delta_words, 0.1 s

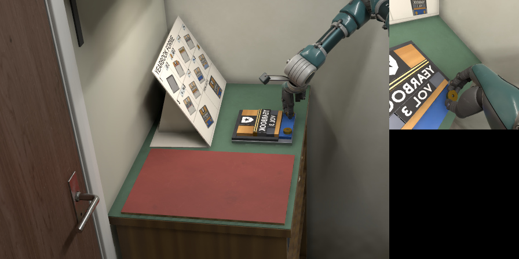R 206 1059 1775, -1 100 -2, -3 2 100, 16, tips 17 30 124, 24 59 125, 6 62 126, -10 43 56, -22 41 51. Base. Camera 1096, -5 52 85, 100 9 0

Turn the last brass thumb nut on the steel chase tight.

R right 2 down 1 near 2 cw 24 tipright 1 close 15t499513496i499491497m499488495r500500500l501499501 B500500500
